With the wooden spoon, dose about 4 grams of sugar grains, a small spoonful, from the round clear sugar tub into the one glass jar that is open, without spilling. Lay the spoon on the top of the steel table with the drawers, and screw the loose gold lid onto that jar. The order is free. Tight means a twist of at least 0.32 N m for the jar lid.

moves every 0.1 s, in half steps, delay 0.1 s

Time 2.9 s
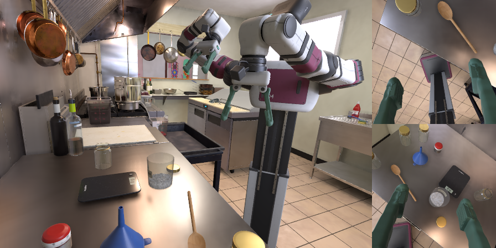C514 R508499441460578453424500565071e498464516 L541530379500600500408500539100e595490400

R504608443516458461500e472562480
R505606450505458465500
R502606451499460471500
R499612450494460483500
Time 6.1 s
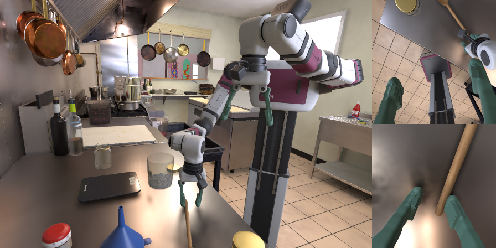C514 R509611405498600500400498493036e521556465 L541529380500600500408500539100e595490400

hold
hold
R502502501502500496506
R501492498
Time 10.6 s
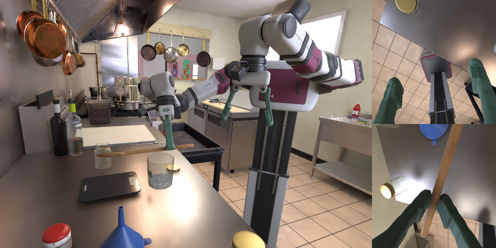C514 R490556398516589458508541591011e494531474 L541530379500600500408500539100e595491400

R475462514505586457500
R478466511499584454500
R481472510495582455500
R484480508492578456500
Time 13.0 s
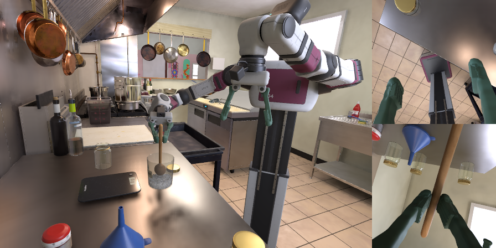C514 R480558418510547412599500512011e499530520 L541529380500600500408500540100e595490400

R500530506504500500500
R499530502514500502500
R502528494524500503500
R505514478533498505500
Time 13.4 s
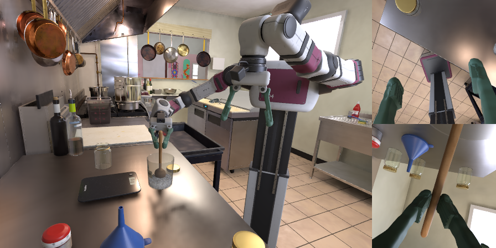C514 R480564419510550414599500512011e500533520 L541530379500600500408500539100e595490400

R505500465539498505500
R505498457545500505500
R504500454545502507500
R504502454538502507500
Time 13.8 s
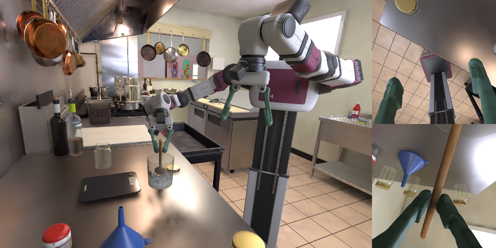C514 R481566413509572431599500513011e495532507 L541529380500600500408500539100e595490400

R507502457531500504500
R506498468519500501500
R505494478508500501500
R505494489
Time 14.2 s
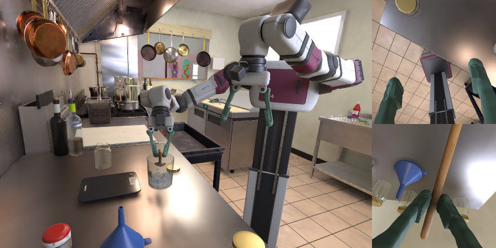C514 R482566403506586449599500512011e494534487 L541530379500600500408500539100e595490400

R502498496
R502504496504500502500
R501512492510500502500
R502522484523500503500
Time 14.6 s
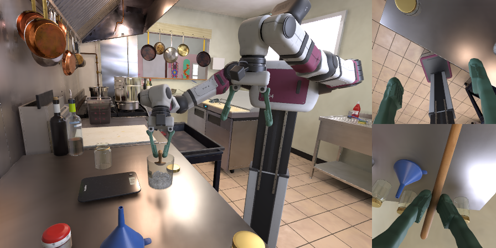C514 R482566402506587450599500512011e494535484 L541530379500600500408500540100e595490400

R503530476531500504500
R504536474535500505500
R503538477536500506500
R503532482536500506500
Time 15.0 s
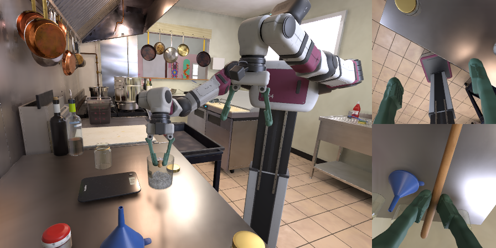C514 R483573397504595470599500512011e498535469 L541530379500600500408500539100e595490400

R504524484534500507500
R503514488526500506500
R503506493516500504500
hold
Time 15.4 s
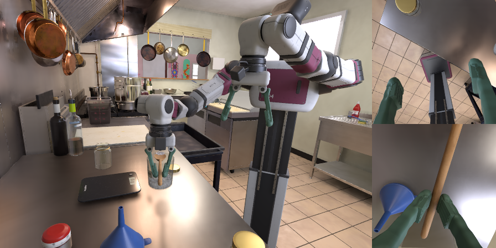C514 R483578393501600494599500512011e503531453 L541530379500600500408500539100e595490400

R500500500502500501500
hold
hold
hold
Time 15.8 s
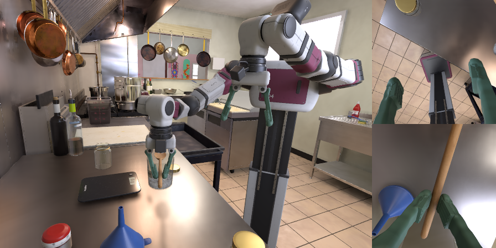C514 R483579393500600498599500512011e504530450 L541530379500600500408500539100e595490400

hold
hold
R498498506500496500500
R495496511500492500500
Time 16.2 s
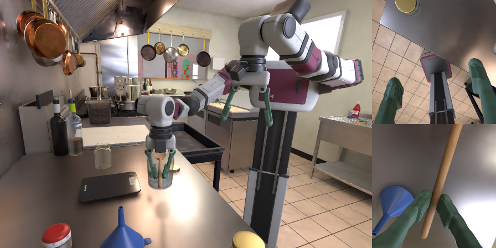C514 R483579393500600498599500512011e504530451 L541530379500600500408500540100e595490400

R491492522502486501500
R486490533504476502500
R480492548504468502500
R473494560504462502500
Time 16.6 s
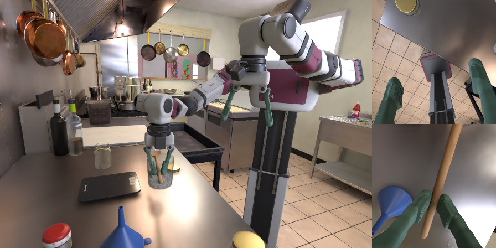C514 R482578396499600498598501521011e502531454 L541530379500600500408500539100e595490400

R470496570504460502500
R467500575504460502500
R466502579504460502500
R462504582506460502500
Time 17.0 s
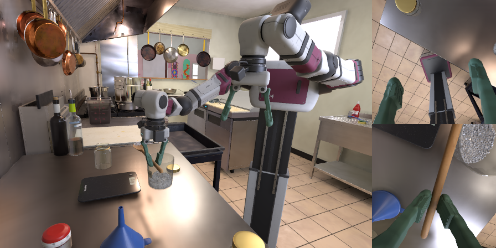C514 R475577412498600500586502551011e497533467 L541530379500600500408500539100e595490400

R461506581506464502500
R461506579504466502500
R460508579504468502500
R458510578504468502500
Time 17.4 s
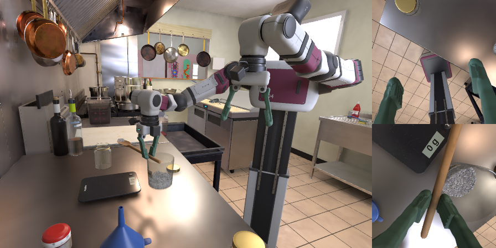C514 R467578430496600502568501574011e492531484 L541530379500600500408500539100e595490400

R458512576503470503500
R459512570503474503500
R464512561503478503500
R472510549502482501500
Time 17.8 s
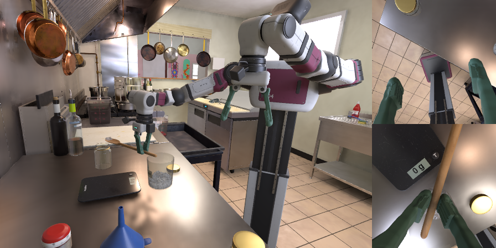C514 R459581445494600503551501586011e490527497 L541530379500600500408500539100e595490400

R481506531502488501500
R488504519501494503500
hold
R499500502500498500500
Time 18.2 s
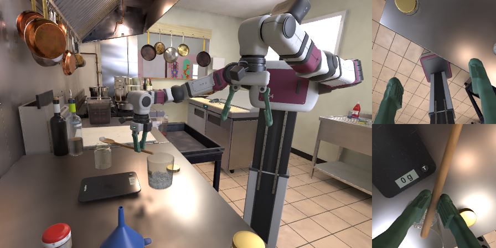C514 R453582454493600503541500591011e490524502 L541530379500600500408500539100e595490400

hold
hold
hold
hold
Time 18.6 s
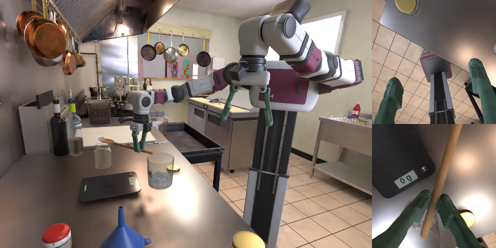C514 R453583455493600503539500592011e490524502 L541530379500600500408500539100e595490400

R505496498499500502500
R507492494497500503500
R505482493484500498500
R501474492471500492500
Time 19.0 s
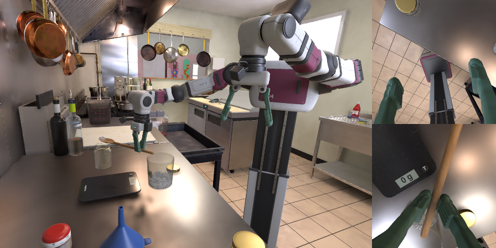C514 R453582454492600502539501592011e490524503 L541530379500600500408500539100e595490400

R498468495465502490500
R495466496463502489500
R494468498463502491500
R493468497464506494500
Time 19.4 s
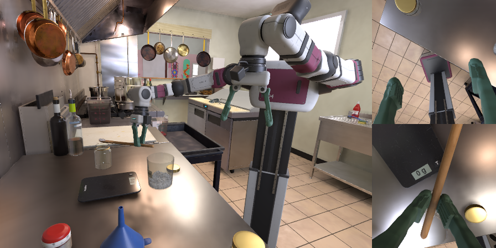C514 R453576453498598481540518590011e490517512 L541530379500600500408500539100e595490400

R491468496464508494500
R493468497463508496500
R490468498463508496500
R487466499463510496500
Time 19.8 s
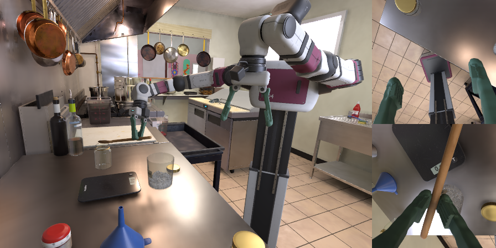C514 R451569452501588452546542578011e492511521 L541530379500600500408500539100e595490400

R487466501464512494500
R486466503464512494500
R483466504464514494500
R483466504464516494500
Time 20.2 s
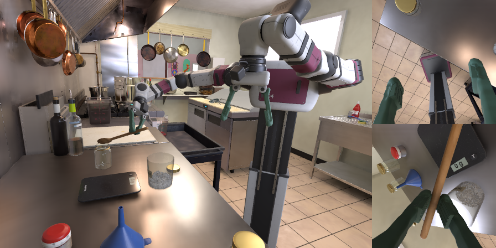C514 R448561453499572430554559560011e495508527 L541530379500600500408500539100e595490400

R486468503465514495500
R485472505470514494500
R490478504476512495500
R492486503484508498500
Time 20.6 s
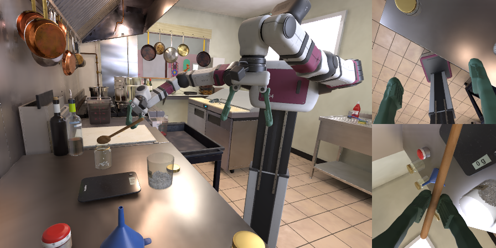C514 R444554454493552415562569538011e497507532 L541530379500600500408500539100e595490400

hold
R500498500
hold
hold
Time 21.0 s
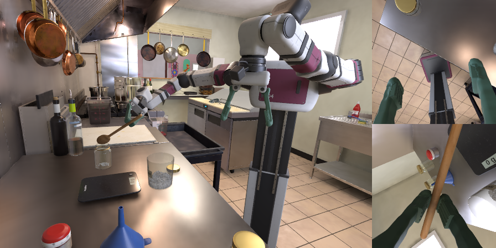C514 R443552455490546412564571530011e498508533 L541530379500600500408500539100e595490400

hold
hold
R506504496508496501500
R514510493520492504500
R525520486536484506500
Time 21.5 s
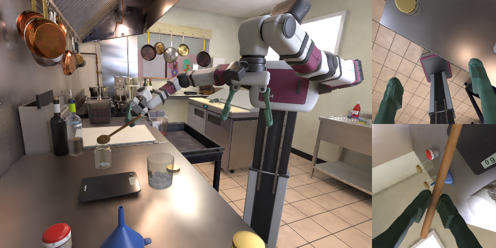C514 R444553454491548413563570533011e498507533 L541530379500600500408500539100e595490400

R535528484551476508500
R539532490558470513500
R543536496554462520500
R554534494543448528500
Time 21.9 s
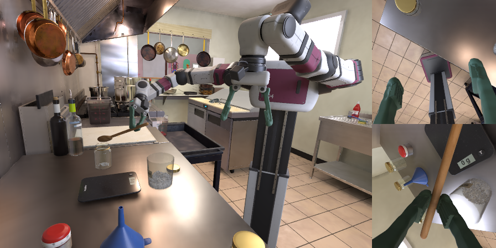C514 R450559451500574433551558564011e494503527 L541530379500600500408500539100e595490400

R572532488531432534500
R594526482525422534500
R609522477522422531500
R617520476518422529500
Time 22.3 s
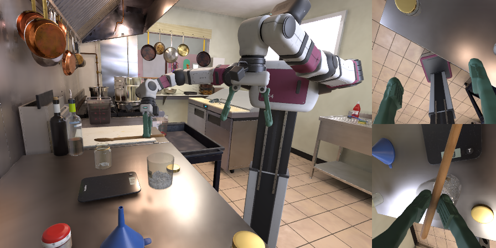C514 R465566448506590457501543590011e492504522 L541530379500600500408500539100e595490400

R620522480517424528500
R620532486514424529500
R613544492512424529500
R596564498514426525500
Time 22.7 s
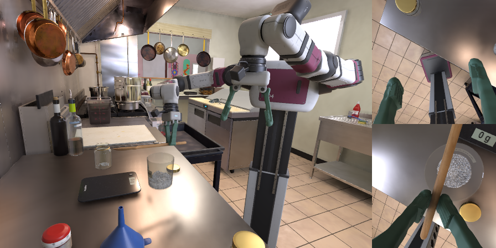C514 R491572443504596472442525578011e492515518 L541530379500600500408500539100e595490400

R578582499517426522500
R552598500522432515500
R528606501524442510500
R510600502520456504500
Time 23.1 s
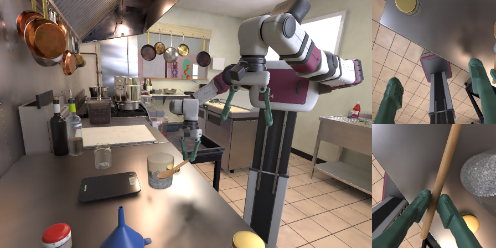C514 R508590443500599486407505537011e504545509 L541529380500600500408500539100e595490400

R501586503514472502500
R498564504508486501500
R498542504
R501524503
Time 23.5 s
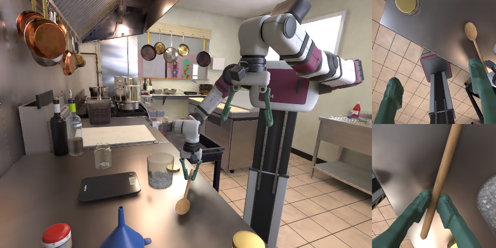C514 R509607443501600498401501515011e516557503 L541530379500600500408500539100e595490400

R502512501497500501517
hold
hold
hold
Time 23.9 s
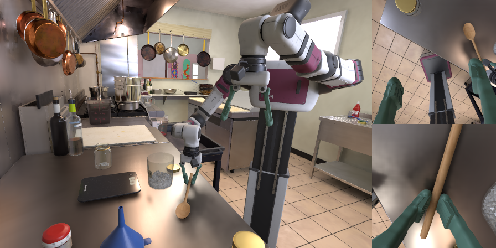C514 R509612443500600497401500514011e518558504 L541529379500600500408500539100e595490400

hold
hold
hold
hold
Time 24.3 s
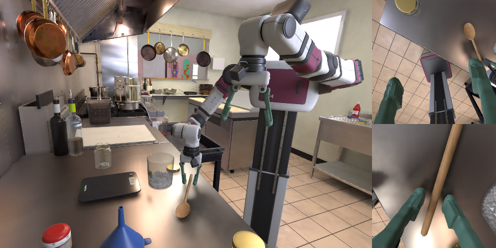C514 R509612443500600497401500514028e518558504 L541530379500600500408500539100e595490400

R500490500
R500480500
R499464502
R500448500500500500540
R506436502497496497540
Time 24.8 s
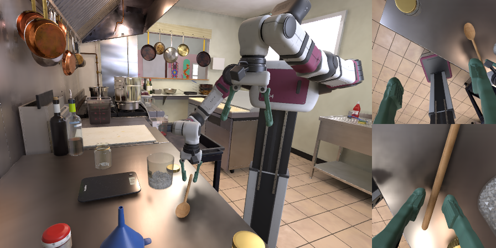C514 R509608443500600497401500514028e515556504 L541530379500600500408500539100e595490400

R514430508493490491540
R525422519485480479540
R531418534480468468540
R523424550483458463540
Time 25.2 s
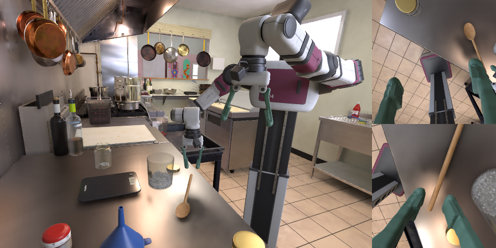C514 R512592445507599491400508506031e506547509 L541530379500600500408500539100e595490400

R503432557483454461540
R476442555481454462540
R454452548475458466534
R444458542467464469500
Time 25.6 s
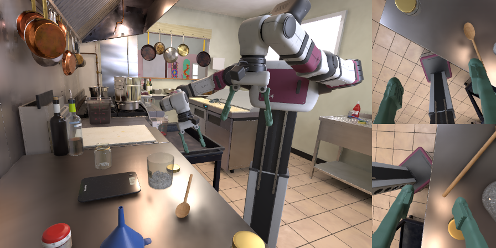C514 R514578455534593486408530475061e496522523 L541529380500600500408500540100e595490400

R440462541459468475500
R437460544450474480500
R436458545444480484500
R432456550438484492500
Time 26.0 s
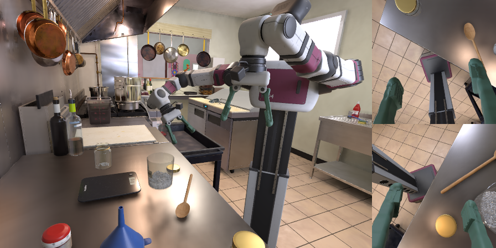C514 R502569465557578475426536443090e496505530 L541530379500600500408500539100e595490400

R434456551439486501500
R449466542452488506500
R469478528471490508500
R486490514487494506500
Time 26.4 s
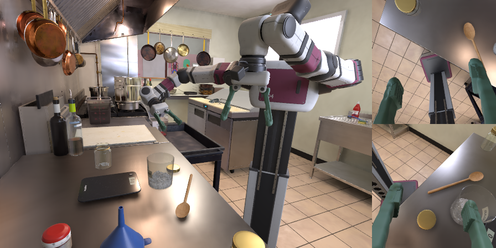C514 R487559476564559451436506423090e498502533 L541529380500600500408500540100e595490400

hold
R500500500
hold
hold
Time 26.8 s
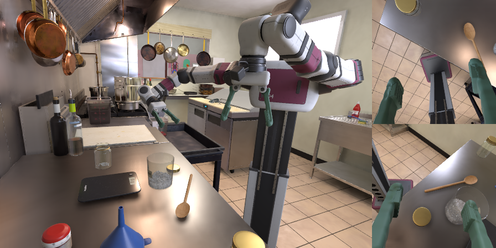C514 R485557478564558449438500421090e498502533 L541530379500600500408500539100e595490400

R499506502e500510500 L500506500e500506500
R500518500e500522500 L500518500e500518500
R500532500e500534500 L500532500e500532500
R501542498e500546500 L500542500e500544500
